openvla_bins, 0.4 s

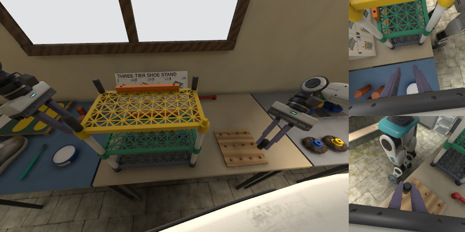R 363 115 475, -48 83 28, -65 -56 52, 21. L -411 41 464, 26 65 71, 6 73 -68, 38. Base. Head -15 47. Camera 586, 0 -68 -73

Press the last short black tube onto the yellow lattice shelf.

75 97 88 128 132 133 0 128 128 128 128 128 128 75 128 128 128 128 128
